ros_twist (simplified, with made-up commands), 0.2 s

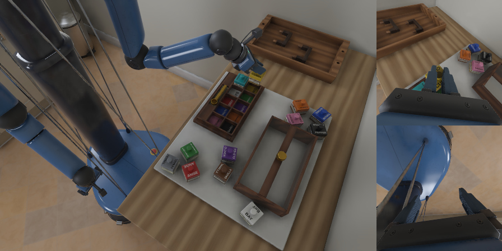R 59 -216 539, -30 0 -95, 14 -99 -4, 94. L 471 457 952, 53 55 -65, 73 -69 1, 17. Base. Camera 617 -212 1568, -31 42 -85, 82 58 -1

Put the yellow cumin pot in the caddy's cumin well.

right_twist: {linear: {x: 0.000, y: 0.000, z: 0.000}, angular: {x: 0.00, y: 0.00, z: 0.00}}
right_gripper: {position: 0.094}
left_twist: {linear: {x: -0.003, y: -0.001, z: -0.002}, angular: {x: 0.00, y: 0.00, z: 0.00}}
left_gripper: {position: 0.000}
cmd_vel: {linear: {x: 0.000, y: 0.000}, angular: {z: 0.00}}
